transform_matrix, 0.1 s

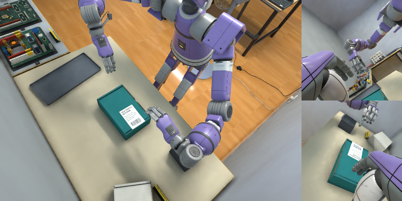R 422 -172 203, -2 -7 -100, 29 95 -7, 96, tips 15 -12 123, 21 106 124, 4 107 125, -13 107 121. L 475 195 193, -10 -73 -67, 9 67 -74, 68, tips 15 -5 124, 21 -88 125, 4 -88 125, -13 -89 122. Base. Camera 799 361 960, -42 -27 -87, -68 73 10
right matrix: -0.957 0.290 -0.023 0.422 0.291 0.954 -0.066 -0.172 0.003 -0.070 -0.998 0.203; gripper: 0.096; thumb: 0.015 -0.012 0.123; index: 0.021 0.106 0.124; middle: 0.004 0.107 0.125; ring: -0.013 0.107 0.121
left matrix: -0.991 0.089 -0.098 0.475 0.133 0.669 -0.732 0.195 0.000 -0.738 -0.674 0.193; gripper: 0.068; thumb: 0.015 -0.005 0.124; index: 0.021 -0.088 0.125; middle: 0.004 -0.088 0.125; ring: -0.013 -0.089 0.122
base: 0.000 0.000 0.000

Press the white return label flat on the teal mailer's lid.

done
